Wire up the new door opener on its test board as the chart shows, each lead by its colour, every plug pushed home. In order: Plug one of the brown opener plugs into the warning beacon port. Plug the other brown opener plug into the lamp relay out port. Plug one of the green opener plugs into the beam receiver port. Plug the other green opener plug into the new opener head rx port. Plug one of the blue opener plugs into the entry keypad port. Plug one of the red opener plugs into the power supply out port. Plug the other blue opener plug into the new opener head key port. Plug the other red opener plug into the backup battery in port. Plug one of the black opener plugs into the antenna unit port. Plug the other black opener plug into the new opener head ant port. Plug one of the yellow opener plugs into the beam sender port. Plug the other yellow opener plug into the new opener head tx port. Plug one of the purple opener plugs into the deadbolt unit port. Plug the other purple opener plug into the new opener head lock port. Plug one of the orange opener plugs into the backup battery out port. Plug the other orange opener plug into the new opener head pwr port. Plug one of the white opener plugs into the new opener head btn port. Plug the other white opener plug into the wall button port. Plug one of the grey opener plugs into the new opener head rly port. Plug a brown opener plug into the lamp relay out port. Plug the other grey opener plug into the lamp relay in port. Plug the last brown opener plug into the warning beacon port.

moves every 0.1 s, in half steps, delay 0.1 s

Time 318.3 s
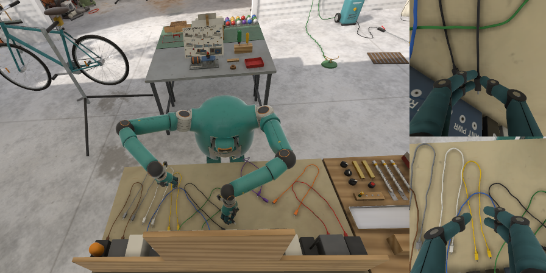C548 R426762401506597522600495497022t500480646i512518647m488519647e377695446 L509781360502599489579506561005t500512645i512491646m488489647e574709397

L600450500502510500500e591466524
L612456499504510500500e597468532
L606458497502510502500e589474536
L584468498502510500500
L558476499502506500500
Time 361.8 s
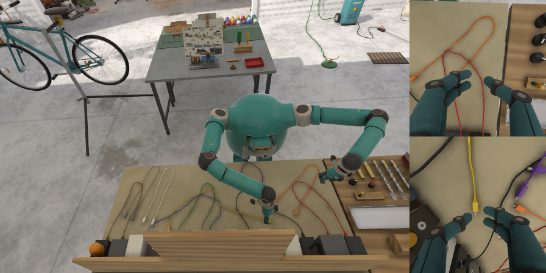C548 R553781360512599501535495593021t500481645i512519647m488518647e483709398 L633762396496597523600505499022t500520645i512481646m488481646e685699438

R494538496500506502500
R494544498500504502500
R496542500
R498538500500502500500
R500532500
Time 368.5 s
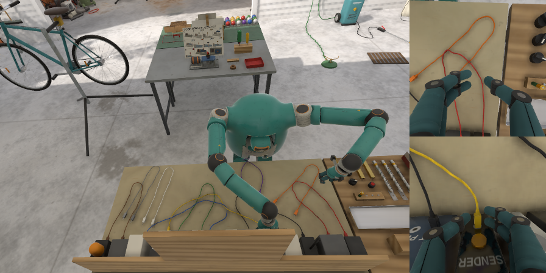C548 R547783337505600492600495503023t500479645i512519647m488519647e494712396 L633762396496597523600505499022t500520645i512481646m488481646e685699438

hold
R500480506
R500460514e486466506
R499454538
R491460560502500500500
R463468571506500500500
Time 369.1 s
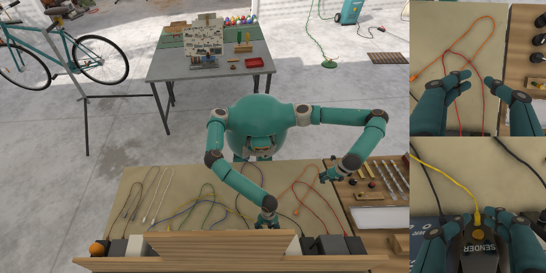C548 R546774345505600492600495503023t500480645i512519647m488519646e487703398 L633762396496597523600505499022t500520645i512481646m488481646e685699438

R431476571510502500500e413468526
R409482564512502500500e405474534
R399484558514502500500e407482538
R397486554516502500500e411488544
R397486552516500500500e417490548
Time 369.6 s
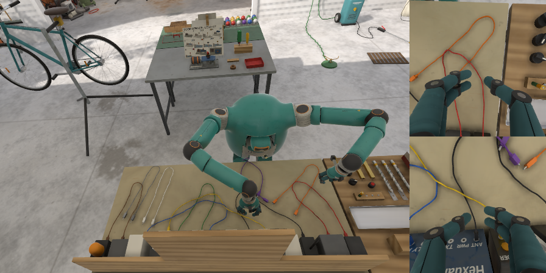C548 R523769363505600502600495500023t500480645i512519647m488519646e462697408 L633762396496597523600505499022t500520645i512481646m488481646e685699438

R397484552514500500500
R395490554516502502500
R399486552514502502500
R399486550514502502500
R403486548514502500500e445496561
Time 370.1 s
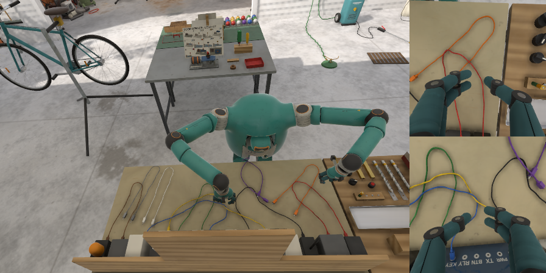C548 R494764378505599514600495498023t500480645i512519647m488519646e441696424 L633762396496597523600505499022t500520645i512481646m488481646e685699438

R413488546514502500500e455494557
R431490535510500502500e469492545
R452494523506500502500e479498532
R476496513504500500500
hold
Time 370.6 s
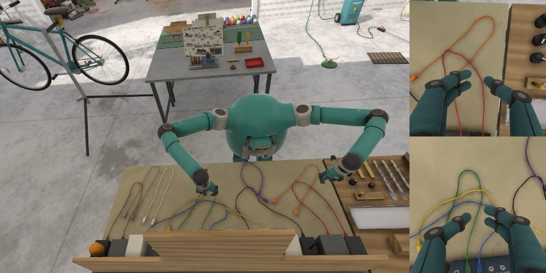C548 R478762387506597522600494497023t500480645i512519647m488519646e433695435 L633762396496597522600505499022t500520645i512481646m488481646e685699438

hold
hold
hold
B500498500
B500494500
B500489500
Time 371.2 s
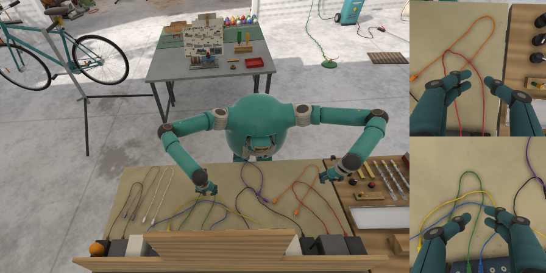C548 R478762387506597522600495497023t500480645i512519647m488519646e432695435 L633762396495597523600505499022t500520645i512481646m488481646e684699438

B500483500
B500477500
B499472500
B499469500
B500467500
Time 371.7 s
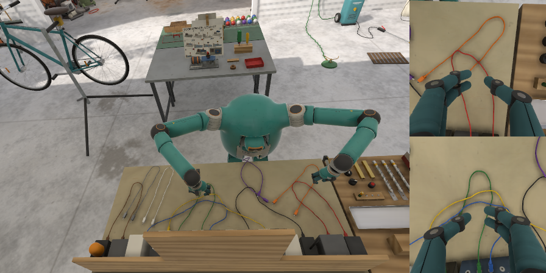C548 R466762387506597522600495497023t500480645i512519647m488519646e419695436 L621762396495597523600505499022t500520645i512481646m488481646e671699439

B500466500
B500465499
B499466499
B499469500
B500472500
